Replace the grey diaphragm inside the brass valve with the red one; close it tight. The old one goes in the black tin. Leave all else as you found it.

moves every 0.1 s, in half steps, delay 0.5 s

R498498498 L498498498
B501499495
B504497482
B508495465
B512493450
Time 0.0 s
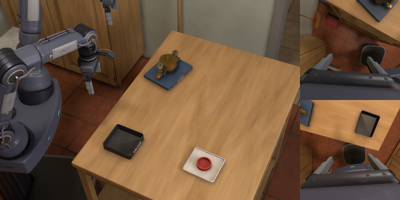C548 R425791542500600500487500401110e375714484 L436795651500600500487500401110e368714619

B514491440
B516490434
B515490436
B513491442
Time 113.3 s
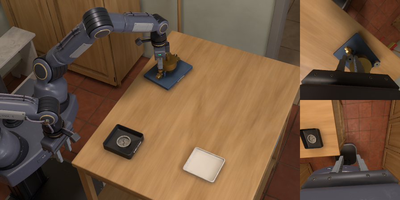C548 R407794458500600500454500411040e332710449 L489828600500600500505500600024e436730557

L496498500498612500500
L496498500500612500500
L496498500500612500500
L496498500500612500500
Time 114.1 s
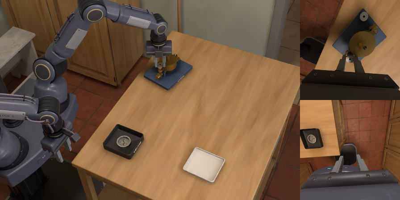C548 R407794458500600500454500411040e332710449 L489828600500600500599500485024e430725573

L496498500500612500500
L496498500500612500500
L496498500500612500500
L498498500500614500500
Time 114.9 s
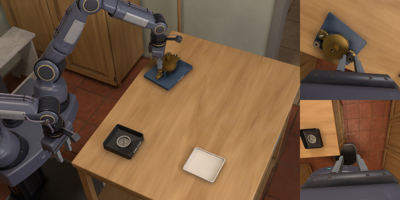C548 R407794458500600500454500411040e332710449 L489828600500600500476500403024e426724585

L498498500500614500500
L498498500500612500500
L498498500500614498500
L498498500500610500500
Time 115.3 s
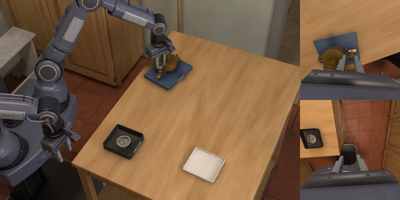C548 R407794458500600500454500411040e332710449 L489828600500600500411500454024e425725590

L498498500500606500500
L498498500500580500500
L498498500500552500500
L498498500500538500500
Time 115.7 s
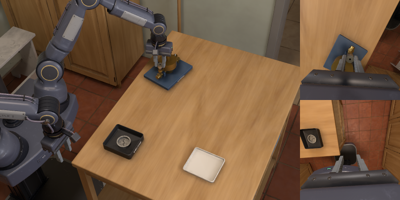C548 R407794458500600500454500411040e332710449 L489828600500600500403500525024e424726594

L498498500500534500500
L498498500500534500500
L496500498500532500500e498506516
L498500498500528500510e493512531
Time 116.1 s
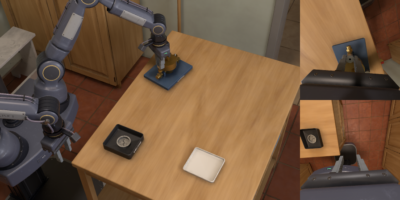C548 R407794458500600500454500411040e332710449 L489828600500600500454500589024e423727598

hold
L498498500
hold
hold
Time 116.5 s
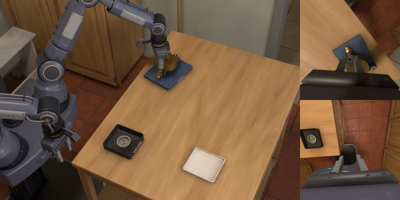C548 R407794458500600500454500411040e333710449 L489828600500600500476500597024e423727599

hold
hold
hold
L496498500500452500500
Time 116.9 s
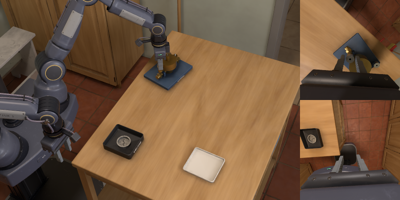C548 R407794458500600500454500411040e333710449 L489828600500600500492500600033e422729603

L496498500500402500500
L498498498500384498500
L498498500500380498500
L498498500500378500500
L498498500500378500500
L498498500500380500500
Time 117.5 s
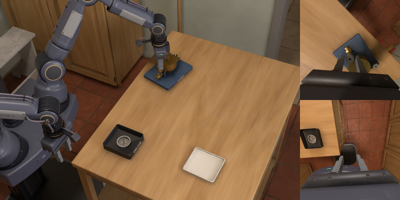C548 R407794458500600500454500411040e333710449 L489828600500600500487500599034e422729602

L498498500500380500500
L498498500500382500500
L496498498500380500500
L496498500500382500500
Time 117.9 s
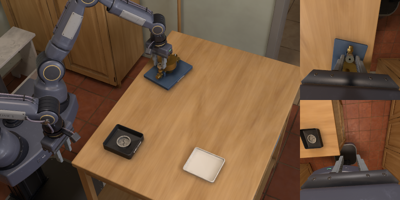C548 R407794458500600500454500411040e333710449 L489828600500600500411500545034e423727598

L498498500500380500500
L498498500500380500500
L498498500500382500500
L498498500500380500500
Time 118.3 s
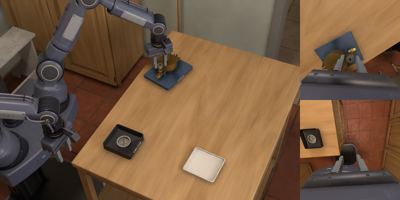C548 R407794458500600500454500411040e333710449 L489828600500600500405500468034e424726594

L498498500500380500500
L498498500500380500500
L498498500500378500500
L498498500500378500500
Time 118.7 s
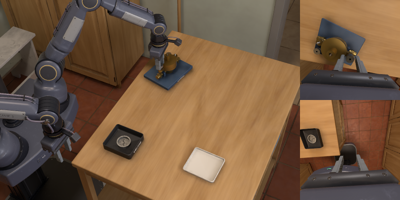C548 R407794458500600500454500411040e333710449 L489828600500600500475500403034e425725589

L496498500500380500500
L496498498500382500500
L498498498500380500500
L498498500500380500500
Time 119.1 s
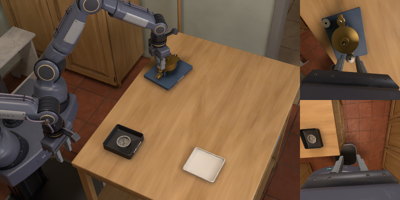C548 R407794458500600500454500411040e333710449 L489828600500600500560500420034e426724584

L498498500500380500500e507502475
L498498500500380500500
L498498500500382500500
L498498500502382500500
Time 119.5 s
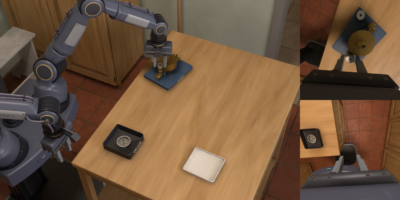C548 R407794458500600500454500411040e333710449 L489828600499600500600501497034e428724579

L498498500502380500500
L498500500500380500500
L496500500500388500466e522522442
L496498500500430500500
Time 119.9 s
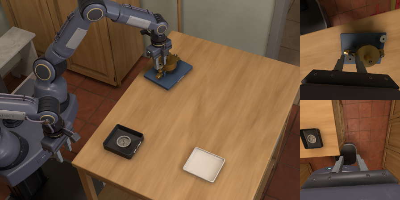C548 R407794458500600500454500411040e332710449 L489828600500600499564501576034e430725573

Le508510477
L498498502
hold
hold
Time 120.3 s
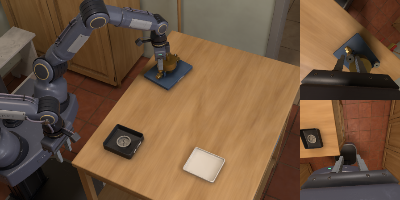C548 R407794458500600500454500411040e332710449 L489828600500600500492500600034e433727565

hold
hold
hold
L498500500500550500500
